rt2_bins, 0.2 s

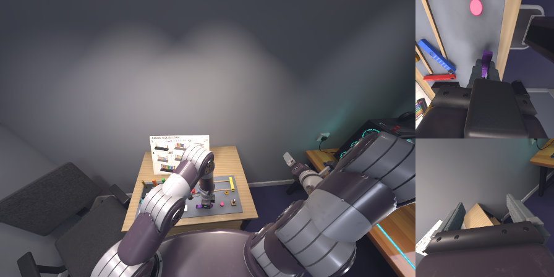R 374 -451 407, 87 -27 -41, -44 -80 -40, 94. L 340 -29 74, -2 2 -100, -99 16 2, 17. Base. Camera 24 -10 933, 72 -6 -70, -9 -100 0

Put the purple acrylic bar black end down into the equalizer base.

0 128 128 128 128 128 128 0 131 136 136 111 110 164 255 128 128 128
